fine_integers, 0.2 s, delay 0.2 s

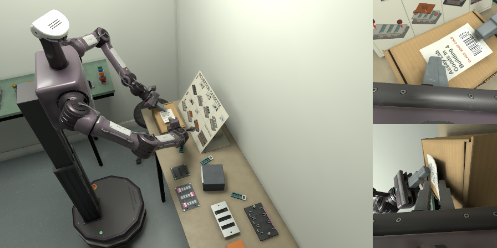R 524 25 965, -1 95 -31, 1 -31 -95, 13. L 517 133 959, 64 -44 -63, -57 -83 0, 0. Base. Camera 227 -1103 2236, 22 63 -75, 94 -33 0
52402,2550,96524,-18867,-141,20,1316,51665,13324,95938,25146,-7795,11903,0,0,0,0

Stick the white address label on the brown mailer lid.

52540,842,96695,-18908,-110,47,1317,51553,13396,95649,25216,-7814,11790,0,2,1,1
